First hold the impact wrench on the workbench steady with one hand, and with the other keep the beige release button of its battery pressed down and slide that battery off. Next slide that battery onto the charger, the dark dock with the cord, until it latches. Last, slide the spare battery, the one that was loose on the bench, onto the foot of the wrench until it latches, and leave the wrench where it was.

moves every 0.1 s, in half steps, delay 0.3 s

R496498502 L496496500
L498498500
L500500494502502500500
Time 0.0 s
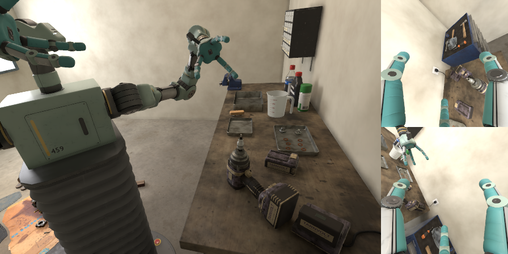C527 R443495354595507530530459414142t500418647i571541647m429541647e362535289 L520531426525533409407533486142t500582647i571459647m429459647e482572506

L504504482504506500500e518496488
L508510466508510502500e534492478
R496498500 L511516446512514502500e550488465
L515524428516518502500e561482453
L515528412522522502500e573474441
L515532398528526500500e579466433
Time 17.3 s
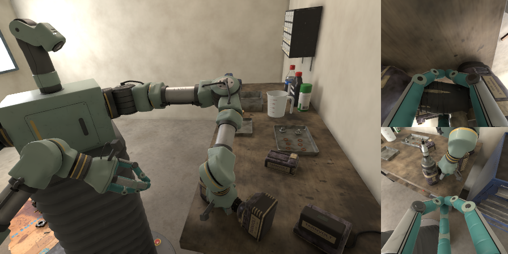C527 R458592356575562524490546412000t500492647i506503647m494503647e372588297 L514640377509592539402502518021t500510645i507497646m469478646e522552415

Rt500504498 Lt500528501i528484500m477488500
Lt500527500i525486500m476487499
Lt500531499i520489500m482490499
Lt500528498i519490500m490495499
L498488498500500500500t500511499i520490499m499500500
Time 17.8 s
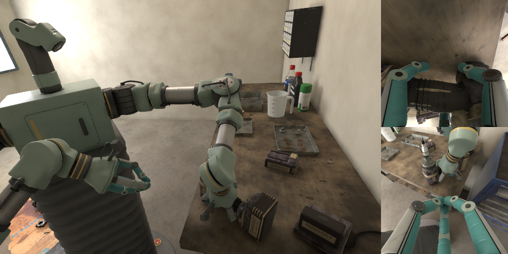C527 R458592356575562524490546412000t500492647i506503647m494503647e372588297 L514639376509592538402503518086t500542646i538477646m443467647e522552415

L498472488t500498501i520490499m503502501
R514500502 L494446476t500493501i520491498m505503500
R532504506 L490420466500500502500t500495501i511495498m505503500
R558506511502498498500 L496392458490500508500i497502500m506503499
R580510519502496498500 L509374454478500518500i492504501m505503500
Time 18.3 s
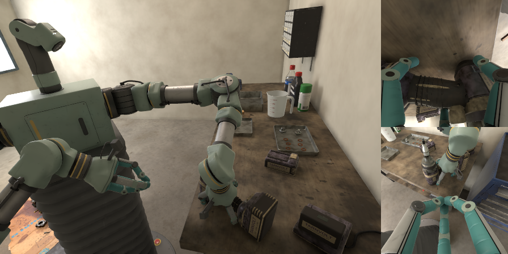C527 R458592356575562524490546412000t500492647i506503647m494503647e372588297 L514637376509592538402503518127t500568646i559466646m432461647e522551415

R604514523502494498500 L540368456462500528500m505503500
R624518527500494498500e581518555 L568376459450502539500i496502501m505503500
R636520528500492496500 L596392467442502543500
R642524528500492496500 L612406473438502543500
R642530528500492496500 L618420477442502539500
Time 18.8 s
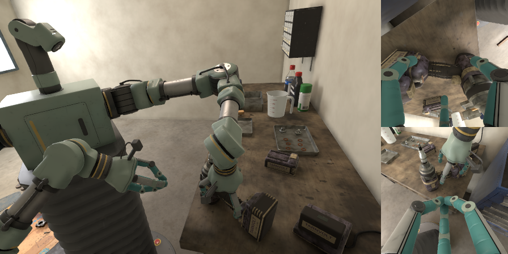C527 R472594359575561526492547412000t500492647i506503647m494503647e380589301 L516617367500596527402495518117t500565647i558467646m441466647e522542418

R638538528502492496500 L614430479448502533500
R624548529e575496569 L592458481462502522500
R604558529502496496500e563496563 L566490487474500514500
R580560525500498496500e547492547 L536510494486500506500
R558556521e536498542
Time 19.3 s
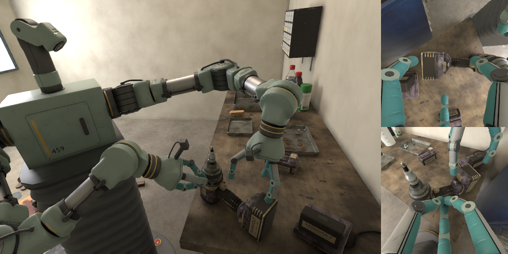C527 R500600365574560531498547412000t500492647i506503647m494503647e397591314 L537600361474596490406477524114t500564647i556468647m443467646e522541431

R536540516
R516522510
hold
hold
hold
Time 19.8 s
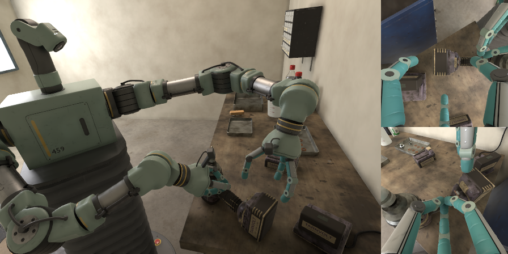C527 R514611369574559532500548412000t500492647i506503647m494503647e406590324 L544601359470594482407475527114t500564647i556468647m443467646e523544430

hold
R506506502 L496508500t500502500i498501500m502501500
R514516506500502500500 L494518500t500498500i496502500m505503500
R522528508500504500500 L494528500i496502500
R524536510500506498500 L492534502500502500500t500496500i497502500
R520542508500508498500e512514530 L492540502t500497500i498501500
